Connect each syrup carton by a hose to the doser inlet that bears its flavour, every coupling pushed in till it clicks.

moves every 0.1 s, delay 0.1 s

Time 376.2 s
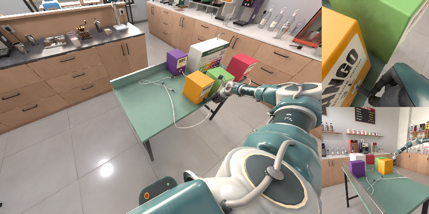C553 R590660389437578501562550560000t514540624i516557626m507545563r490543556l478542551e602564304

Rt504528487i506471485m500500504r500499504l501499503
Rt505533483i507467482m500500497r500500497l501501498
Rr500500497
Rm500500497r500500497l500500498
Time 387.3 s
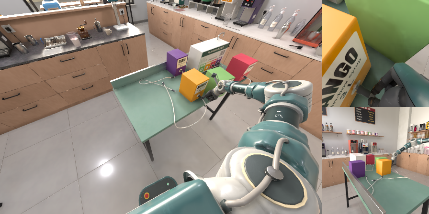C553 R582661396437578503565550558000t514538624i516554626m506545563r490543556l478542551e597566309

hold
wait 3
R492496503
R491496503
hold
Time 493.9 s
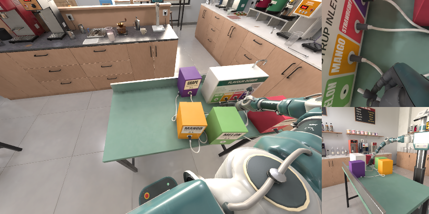C553 R613661377437557552570571508002t516534624i516558625m507545563r490543556l478542551e612560289

hold
R498497498500500501500t501515495
hold
R498498499
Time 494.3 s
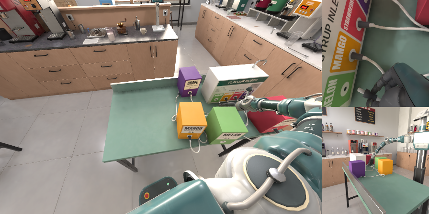C553 R613661377435556552570571510003t516534624i516558625m507545562r490543556l478542551e612560290

hold
hold
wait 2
R498497498
R497496498
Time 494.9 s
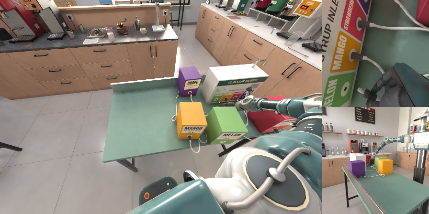C553 R613661377435556551570571510003t516534624i516558625m507545562r490543556l478542551e611560290

hold
R497496498
hold
hold
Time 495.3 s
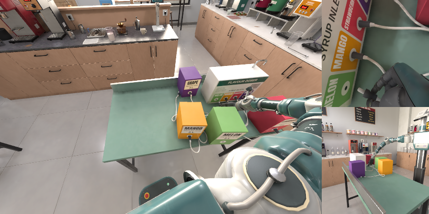C553 R612661377435556552570571510003t516534624i516558625m507545562r490543556l478542551e612560289

hold
R498499500500498500500
R497499503501496500500
R496501506501494500500
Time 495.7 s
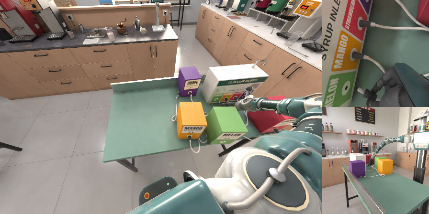C553 R612661377434556550569571511003t516534624i516558625m507545562r490543556l478542551e612560290

R496502508502493500500
R496501508502494500500
R497500505501495500500
hold
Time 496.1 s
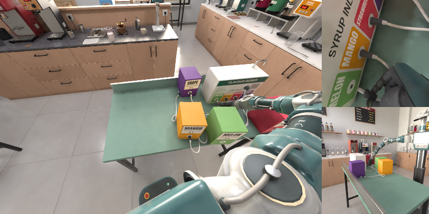C553 R611662381430555546568571518003t516534624i516558625m507545562r490543556l478542551e609562294

hold
Rt501518494i503483493m500500501
Rt500515496i502486495
hold
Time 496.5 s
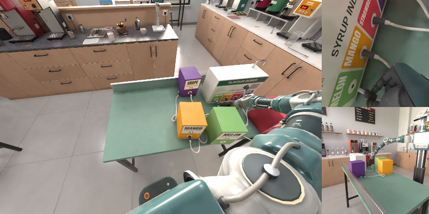C553 R611662381430555545568571519003t516534624i516558625m507545562r490543556l478542551e608562295

hold
R499499499
hold
hold
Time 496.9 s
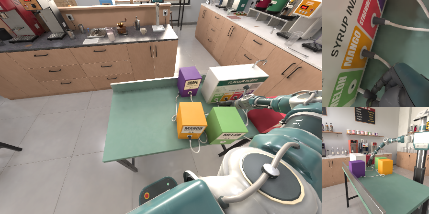C553 R611663381430555545568571519003t516534625i516558625m507545563r490543556l478542551e608562295

hold
Rt501519493i503482493
R499497501499498499500t501523491i504478491
R500496506497496499500t502526489i505475489
R500495509496495499500t502528488i505473487
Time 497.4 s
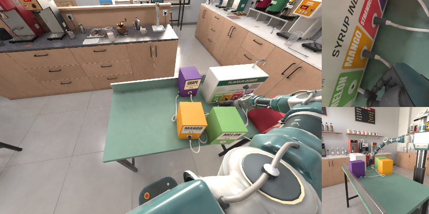C553 R611662382429556543568571520002t516534625i516558625m507545563r490543556l478542551e608563296

R499496507497497499500t503531486i506470485
R498498504i506470485
R499498502
R499498501
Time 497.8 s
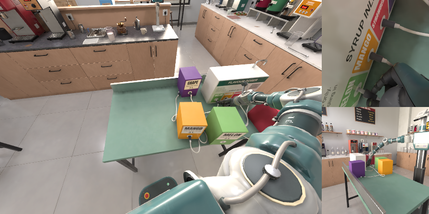C553 R611662385428558539568571519002t516535624i516558625m507545563r490543556l478542551e605564299

hold
Rt502524490i505476490
Rt501521492i504480492
Rt501515495i503485495m500500499
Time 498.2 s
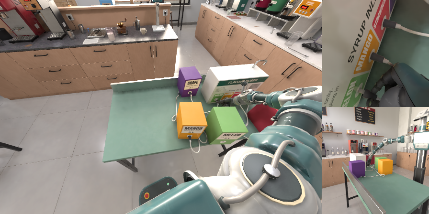C553 R611662386428558539568571519002t516534624i516558625m507545563r490543556l478542551e605564300

R500497498i502485495
R500495500500501500500t500518494i499482493
R500494502500502500500t501520493i502480492m500500501
R499495505t502523491i504477490
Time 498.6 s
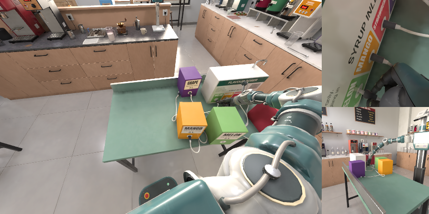C553 R611661386429558539568571519003t515534625i516558626m507545562r490543556l478542551e605564300

R497496508t503526490i505475489
R495496509t503528488i503473487
R495496508i503472486
hold
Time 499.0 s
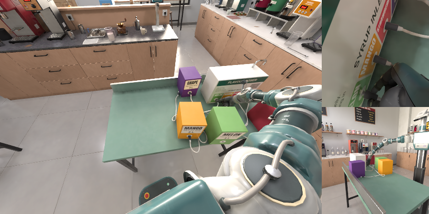C553 R611661388429559539568571518002t513535624i516558626m507545563r490543556l478542551e603565302

Rt505528488i505472487
hold
hold
R496498498t503515496i503485495
R496499494t501500500i501500500
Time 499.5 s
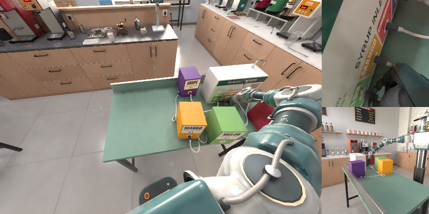C553 R611661389429559539568571517002t513535624i516558626m507545563r490543556l478542551e603565303

R497499492499499500500t499499500i500501500
R498499491497497499500t499501500i500499500
R499499490495496499500t499501499i500499499
R500498490494497498500t499500499i500500499
